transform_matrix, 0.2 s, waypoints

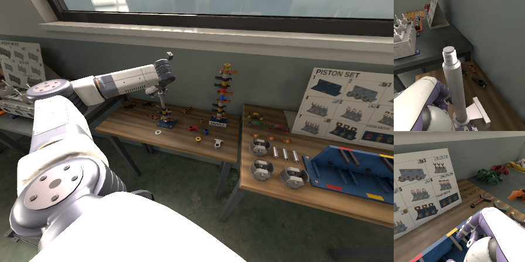R 579 -301 324, 32 38 -87, 77 -64 0, 22, tips 15 21 125, 15 73 126, 7 44 74, -10 40 66, -21 39 60. L 522 569 220, 47 17 -87, 33 -94 -1, 13, tips 16 -27 124, 16 -64 125, 6 -45 62, -10 -42 56, -22 -42 51. Base. Head 35 46. Camera 116 47 583, 57 40 -72, 57 -82 0
right matrix: 0.553 0.768 0.324 0.579 0.665 -0.641 0.383 -0.301 0.502 0.004 -0.865 0.324; gripper: 0.022; thumb: 0.015 0.021 0.125; index: 0.015 0.073 0.126; middle: 0.007 0.044 0.074; ring: -0.010 0.040 0.066; little: -0.021 0.039 0.060
left matrix: 0.820 0.333 0.466 0.522 0.287 -0.943 0.170 0.569 0.496 -0.005 -0.869 0.220; gripper: 0.013; thumb: 0.016 -0.027 0.124; index: 0.016 -0.064 0.125; middle: 0.006 -0.045 0.062; ring: -0.010 -0.042 0.056; little: -0.022 -0.042 0.051
base: 0.000 0.000 0.000
head: 0.611 0.803

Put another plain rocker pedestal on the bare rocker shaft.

right matrix: 0.553 0.767 0.324 0.578 0.665 -0.641 0.383 -0.302 0.502 0.004 -0.865 0.324; index: 0.015 0.072 0.126; little: -0.022 0.039 0.060
left matrix: 0.821 0.331 0.466 0.522 0.287 -0.944 0.166 0.568 0.495 -0.003 -0.869 0.172; gripper: 0.000; thumb: 0.018 -0.054 0.115; index: 0.020 -0.039 0.115; ring: -0.011 -0.043 0.056
